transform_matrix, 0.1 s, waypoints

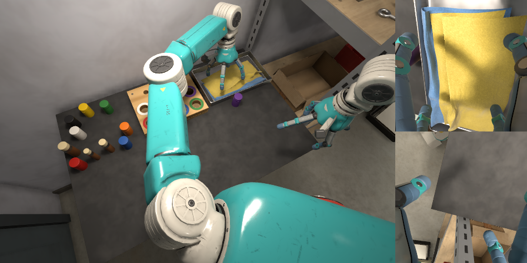R 370 1 171, 1 0 -100, 95 30 1, 92, tips 0 -53 123, 96 0 108, 0 52 123, -96 0 109. L 571 288 64, -16 -19 -97, -7 98 -18, 123, tips 0 68 123, 69 0 124, 0 -68 124, -68 0 124. Base. Camera 53 261 642, 40 9 -91, 30 -95 4
right matrix: -0.304 0.953 0.006 0.370 0.953 0.304 0.001 0.001 -0.001 0.006 -1.000 0.171; gripper: 0.092; thumb: 0.000 -0.053 0.123; index: 0.096 0.000 0.108; middle: 0.000 0.052 0.123; ring: -0.096 0.000 0.109
left matrix: -0.985 -0.071 -0.160 0.571 -0.040 0.981 -0.188 0.288 0.171 -0.178 -0.969 0.064; gripper: 0.123; thumb: 0.000 0.068 0.123; index: 0.069 0.000 0.124; middle: 0.000 -0.068 0.124; ring: -0.068 0.000 0.124
base: 0.000 0.000 0.000

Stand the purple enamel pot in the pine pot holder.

right gripper: 0.091; index: 0.096 0.000 0.109; middle: 0.000 0.053 0.123
left matrix: -0.988 -0.061 -0.140 0.571 -0.037 0.985 -0.167 0.289 0.148 -0.159 -0.976 0.070; gripper: 0.107; thumb: 0.000 0.059 0.123; index: 0.061 0.000 0.123; middle: 0.000 -0.060 0.123; ring: -0.060 0.000 0.123
base: 0.000 0.000 0.001
